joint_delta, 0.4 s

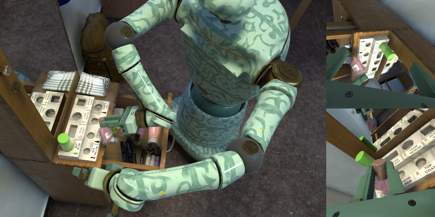R joints 121 -7 -126 94 116 -148 54, 601 -79 265, 70 -65 -30, -70 -54 -47, 21. L joints 117 21 -91 49 148 -83 -93, 740 97 358, 14 -60 -78, 59 -58 56, 110. Torso joints 130. Base. Camera 801 358 1133, -39 -35 -85, -75 65 8

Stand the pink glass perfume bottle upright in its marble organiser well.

R467581495536347449352491 L498499500498500501498501 T501 B500500500
